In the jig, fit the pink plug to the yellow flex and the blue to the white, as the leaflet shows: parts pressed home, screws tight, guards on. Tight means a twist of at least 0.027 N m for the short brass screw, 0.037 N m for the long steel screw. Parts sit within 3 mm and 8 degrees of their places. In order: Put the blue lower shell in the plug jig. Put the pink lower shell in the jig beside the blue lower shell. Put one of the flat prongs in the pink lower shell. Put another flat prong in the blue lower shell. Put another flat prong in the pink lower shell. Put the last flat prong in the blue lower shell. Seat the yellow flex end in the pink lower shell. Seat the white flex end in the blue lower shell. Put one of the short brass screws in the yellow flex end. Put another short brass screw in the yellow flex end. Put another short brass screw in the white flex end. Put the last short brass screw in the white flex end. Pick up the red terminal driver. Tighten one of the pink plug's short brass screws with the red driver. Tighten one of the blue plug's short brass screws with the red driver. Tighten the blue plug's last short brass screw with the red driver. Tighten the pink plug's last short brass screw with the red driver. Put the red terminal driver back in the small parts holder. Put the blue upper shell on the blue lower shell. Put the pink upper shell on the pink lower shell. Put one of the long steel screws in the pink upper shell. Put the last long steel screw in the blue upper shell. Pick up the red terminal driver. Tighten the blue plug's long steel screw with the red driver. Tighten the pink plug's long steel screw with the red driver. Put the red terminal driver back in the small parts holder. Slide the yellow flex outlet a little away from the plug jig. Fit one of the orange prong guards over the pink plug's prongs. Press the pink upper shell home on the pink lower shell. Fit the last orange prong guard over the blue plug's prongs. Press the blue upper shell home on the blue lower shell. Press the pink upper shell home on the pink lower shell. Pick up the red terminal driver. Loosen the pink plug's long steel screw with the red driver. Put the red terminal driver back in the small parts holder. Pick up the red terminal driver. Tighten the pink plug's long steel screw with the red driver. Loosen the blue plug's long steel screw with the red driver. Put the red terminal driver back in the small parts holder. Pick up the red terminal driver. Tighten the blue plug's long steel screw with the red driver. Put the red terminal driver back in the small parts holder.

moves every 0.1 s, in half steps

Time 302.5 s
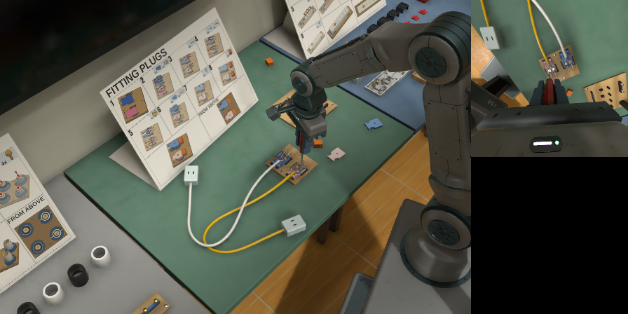C550 R536769484499600501459498591020e583654435

hold
R499502502498506499500
hold
hold
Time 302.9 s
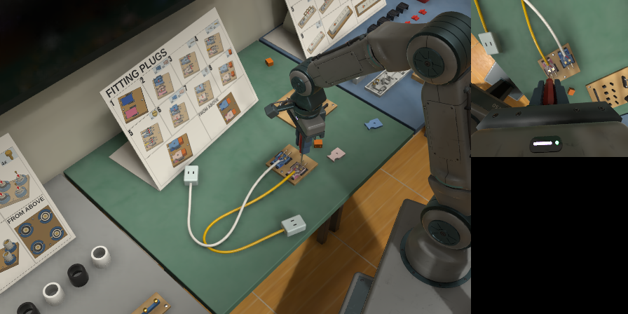C550 R536769484499600500465499594020e583654436

R500502500500550500500
R500502500500600500500
R500502500500624500500
R500502500500626500500
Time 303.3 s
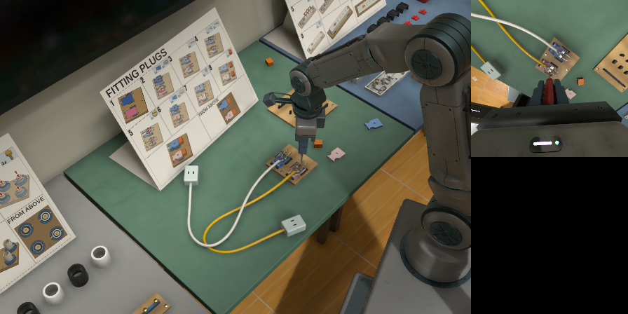C550 R536769484499600501519499598020e582654434

R500502500500628500500
R500502500500628500500
R502502501500628500500
R502502501500628500500
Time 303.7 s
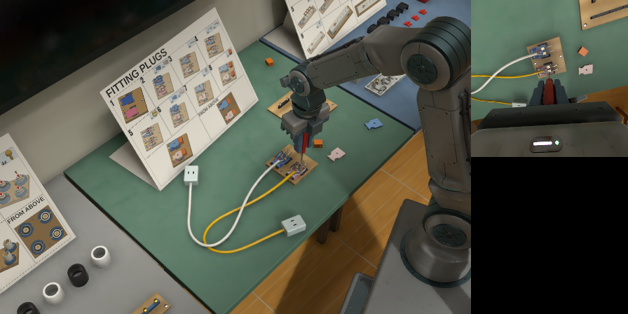C550 R536769484500600501588500547020e580654432

R502502501500628500500e480504485
R502502501500628500500
R502502501500628500500
R502502501500628500500
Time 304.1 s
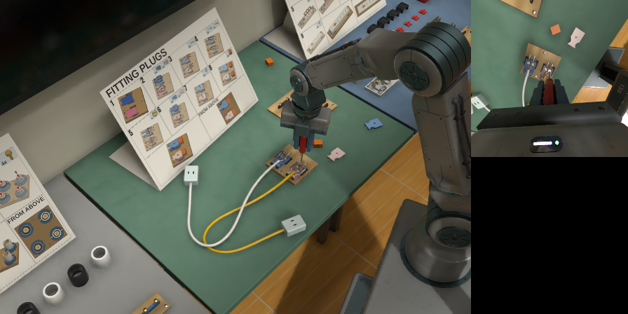C550 R536769485500600501592501460020e576655429

R500502500500628500500
R501502498500618500500
R500498500500568500500
R500494500500508500500
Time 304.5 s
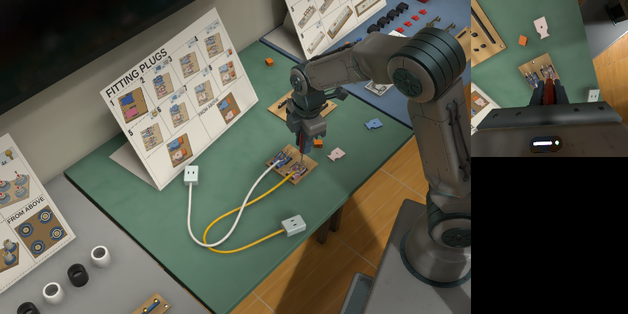C550 R536769484500600501542501409020e574655427

R500492500500444500500
R500494500500400500500
R501498503500378500500
R499500502500374500500
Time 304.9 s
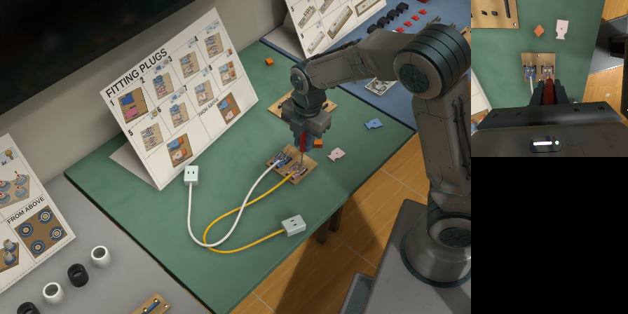C550 R536768484500600501578501437020e577654429

R500500500498374499500
R500500500498374499500
R500500500500374500500
R500500500500374500500
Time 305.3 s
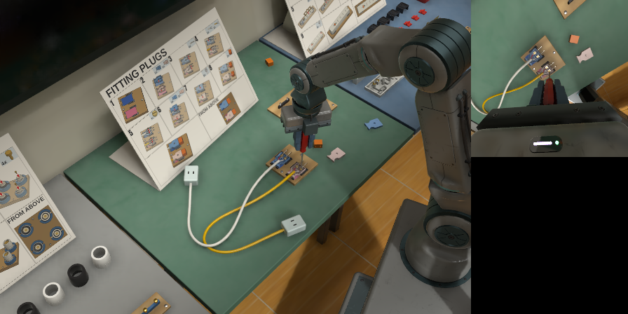C550 R536768485500600500595500532020e579654431

R498498499500374500500
R497498501500374500500
R499500502500374500500
R500500500500374500500
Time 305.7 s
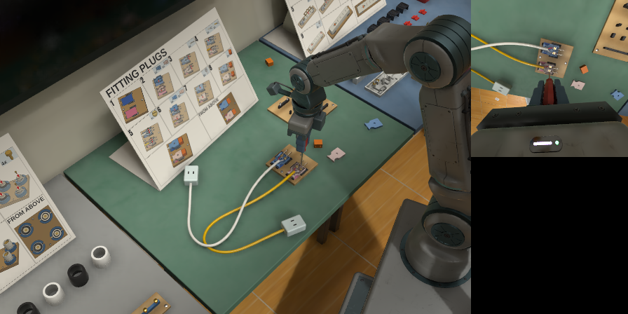C550 R536768485500600501534500594020e581654434

R498502499500372500500
R499502497500382500500
R500504500500424500500
R500504500500470500500
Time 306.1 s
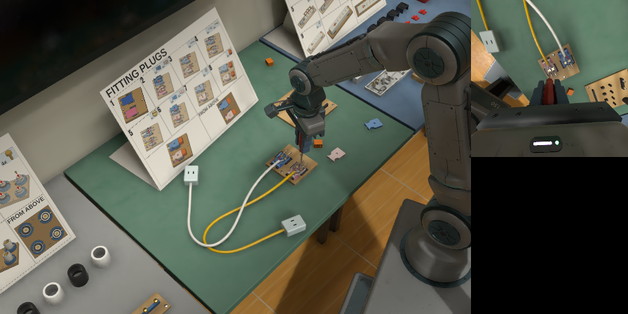C550 R535769485500600500459499591020e583654436

R501504496500494500500
R502502494500500500500
R501504496500510500500
R500504500500518500500
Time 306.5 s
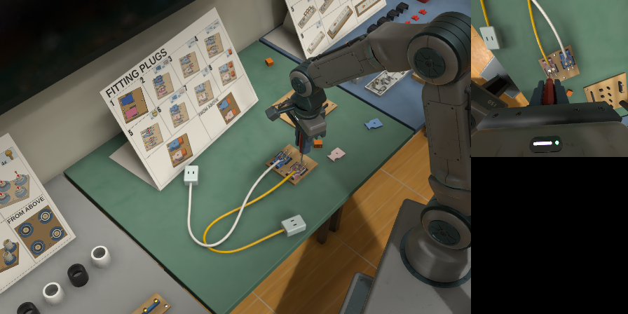C550 R536769484499600501459499591020e583654435

R499504502498514499500
hold
hold
hold
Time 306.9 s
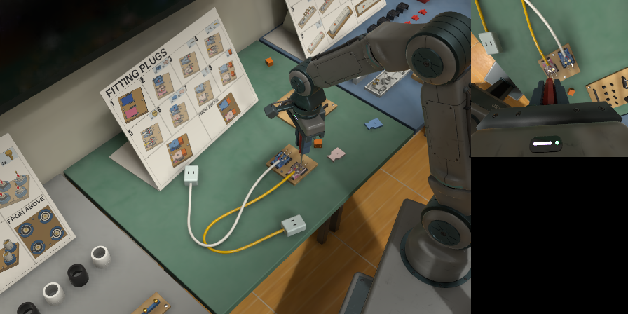C550 R536769484500600500464500593020e582654436

R500502500500550500500
R502502501500600500500
R502502501500626500500
R502502501500628500500
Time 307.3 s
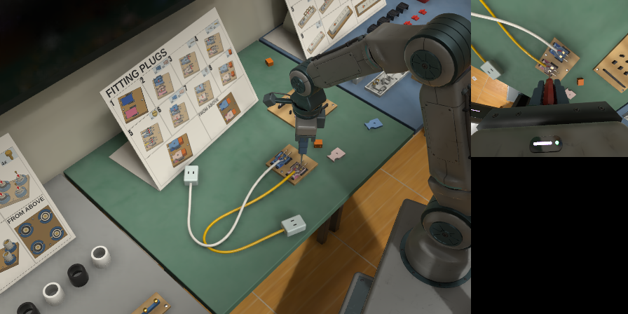C550 R536769484499600501518499598020e582654434

R500502500500628500500
R500502500500628500500
R502502501500628500500e480504485
R502502501498628499500
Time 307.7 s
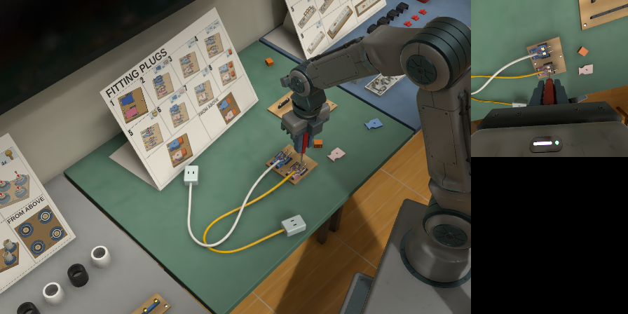C550 R536769485499600501583500556020e579654432

R502502501498626499500
R502502501500626500500
R501502498500628500500
R501502498500628500500
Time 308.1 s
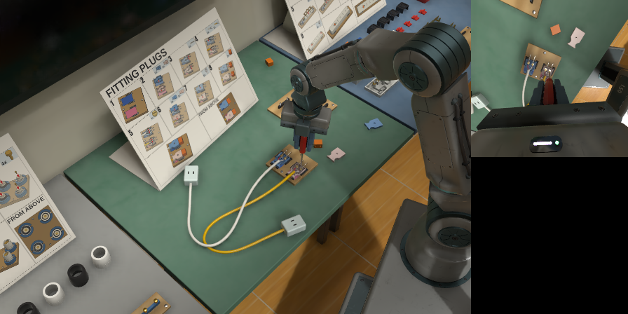C550 R536769485499600501592501460020e576655429

R501502498500628500500
R501502498500618500500
R500498500
R500494500500506500500
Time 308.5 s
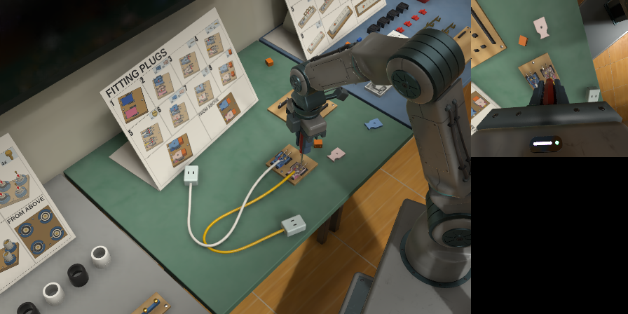C550 R536769484500600501540501409020e573655426

R500492500498442499500
R500494500498400499500
R499498502500378500500
R499500502500374500500
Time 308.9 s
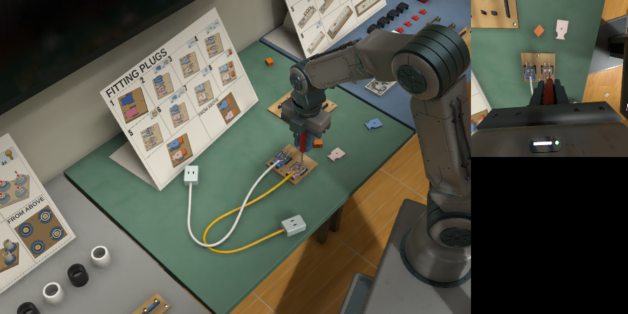C550 R536768485500600501585500447020e576655428

R500500500500374500500
R500500500498374499500
R500500500500374500500
R499500502500374500500
